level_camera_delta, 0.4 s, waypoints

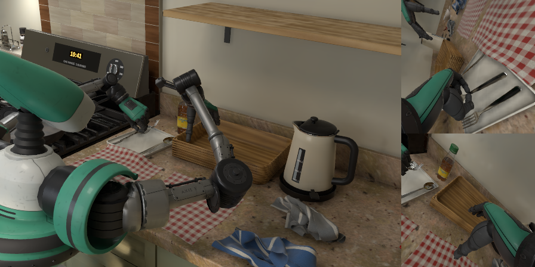R 15 562 1235, 0 100 0, 48 0 88, 96, tips 15 -12 123, 21 106 124, 4 106 125, -13 107 122, -28 104 102. L -199 683 1477, 25 92 29, -76 0 65, 0, tips 17 -36 106, 19 -52 108, 7 -45 65, -10 -42 58, -22 -41 53. Base. Camera 1638, 2 42 91, 100 -4 0

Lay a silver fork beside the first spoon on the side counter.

R500500500 L497479495500500500501t500497499i500502500m500501502r500501502l501501502 B500500500
